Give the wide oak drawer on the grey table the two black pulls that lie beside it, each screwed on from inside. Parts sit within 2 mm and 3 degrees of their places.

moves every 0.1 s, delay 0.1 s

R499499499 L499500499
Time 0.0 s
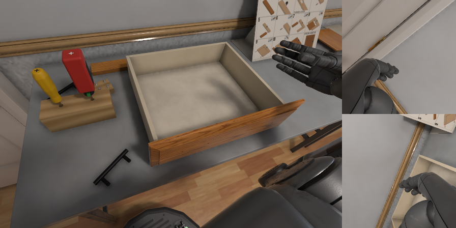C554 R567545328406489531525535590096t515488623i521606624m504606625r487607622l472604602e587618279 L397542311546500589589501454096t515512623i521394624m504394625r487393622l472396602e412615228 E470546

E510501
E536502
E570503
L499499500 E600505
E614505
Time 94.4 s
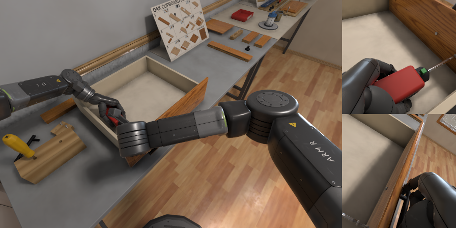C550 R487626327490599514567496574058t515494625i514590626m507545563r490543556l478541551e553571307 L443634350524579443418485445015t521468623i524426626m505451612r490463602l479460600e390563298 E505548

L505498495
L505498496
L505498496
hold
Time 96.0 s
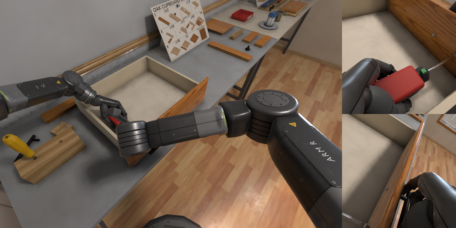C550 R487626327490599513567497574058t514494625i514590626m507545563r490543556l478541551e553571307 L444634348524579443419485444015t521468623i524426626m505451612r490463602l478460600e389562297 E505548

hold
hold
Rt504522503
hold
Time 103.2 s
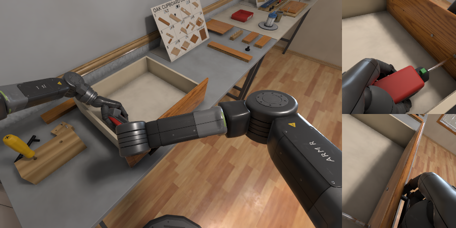C550 R487626327490599513567497575059t514494625i514590626m507545563r490543556l478541551e553571307 L445635347524578443419484444015t521468623i524426626m505451612r490463602l478460600e389561297 E505548

hold
hold
hold
hold
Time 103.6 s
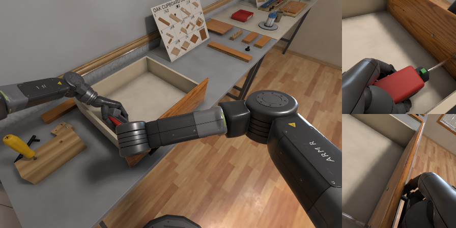C550 R487626327490599513567497575059t514494625i514590626m507545563r490543556l478541551e553571307 L446635347524578443419484444015t520468623i524426626m505451612r490463602l478460600e389561297 E505548

hold
hold
hold
hold
hold
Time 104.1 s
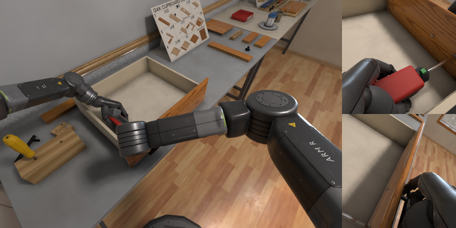C550 R487626327490599513567497575059t514494625i514590626m507545563r490543556l478541551e553571307 L446635347524578443419484444015t520468623i524426626m505451612r490463602l478460600e389561297 E505548

hold
hold
hold
hold
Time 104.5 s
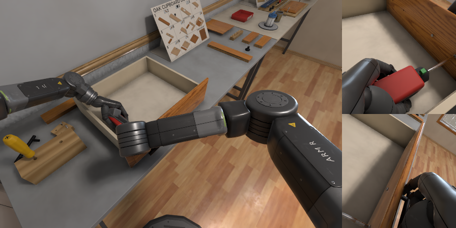C550 R487626327490599513567497575059t514494625i514590626m507545563r490543556l478541551e553571307 L446635347524578443419484444015t520468623i524426626m505451612r490463602l478460600e389561297 E505548

Rt502511502i501488500 L501497500
R500499499t500499500i500499500 L496496505501502499500
R501500499i500501500 L494490510505504498500
Rt500499500i500502501 L494482513510507497500
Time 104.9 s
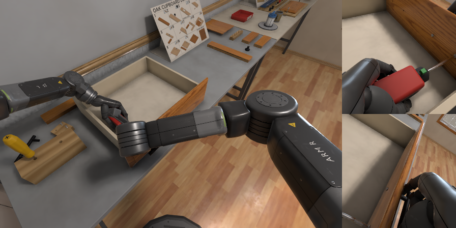C550 R487626327490599514567497575061t514492624i513591626m507545563r490543556l478541551e552571307 L444634348524578443418485445015t521468623i524426626m505451612r490463602l478460600e389562298 E505548

R501499498t500499500i500502501 L499473518515509497500
R502497498t500498499i500502500 L503467523518510497500
R503489498t501497499i501508498m500499504r500498504l500500502 L507462527519510498500
R503480498i502510497m500498507r500499504l500499503 L508459528519510498500
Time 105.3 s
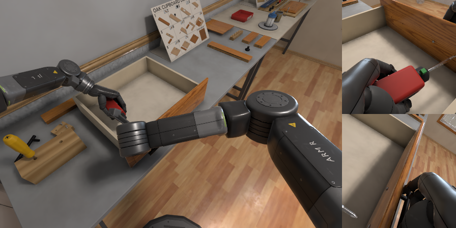C550 R487625327490599513567497574065t514490623i513594627m507545563r490543556l478541551e553571307 L444624358521588458411499454015t521468623i524426626m505451612r490463602l478460600e391559299 E505548

R503467496i502512497m500499508r500498507l501498506 L508457527519509499500
R505459494m500500507 L507456525519509499500
R507450493t500499500r500500504l500500503e504464506 L504455522519509499500
R508447492m500500503r500500502l500500502e503452505 L501456518519510499500
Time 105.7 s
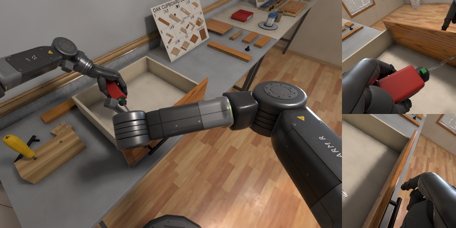C550 R489612325489599513567497575071t515488623i515605624m507544572r490541563l479539557e554563309 L446609368518596479406510467015t521468623i524426626m505451612r490463602l478460600e392553301 E505548

R507453493r500500502l500500502e502450503 L497458513518510499500
R505466494e503460501 L492461508518510499500
R504482496e502477500 L485466502517511499500
Rr500499501l500500501e501490500 L480469497517512499500
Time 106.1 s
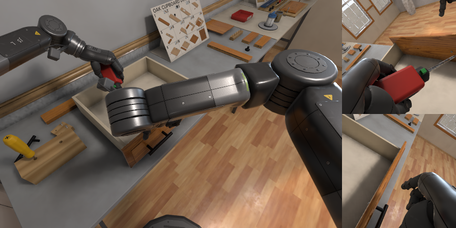C550 R490598324489598514567497575072t515488623i515606624m507544574r490541565l478539559e555549310 L444596373518598497403517481015t521468623i524426626m505451612r490463602l478460600e391549300 E505548

L475473492517513499500
L471478488517513499500
R501499499 L467482483516513499500
L466483480516513499500
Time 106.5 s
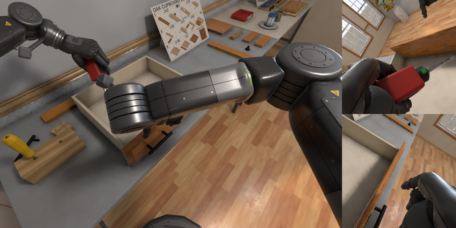C550 R491597324490599513567497575072t515488623i515606624m507544574r490540566l478539560e556546310 L434587371520597515402520501015t521468623i524426626m505451612r490463602l478460600e385547294 E505548

L464486478516513500500
L465489477516513500500
L465490477516513501500
L467490477515513501500
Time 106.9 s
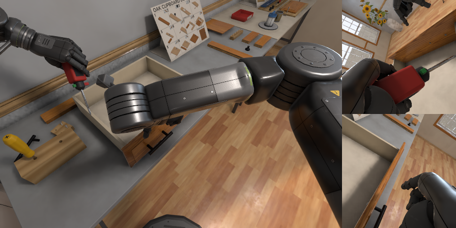C550 R491597324490599513567497575072t515488623i515606624m507544574r490540566l478539560e556546310 L421583364525591532404518522015t521468623i524426626m505451612r490463602l479460600e377548284 E505548

L469489479516513501500
L472490481516513502500
L474489484517512502500
L476488486517512502500
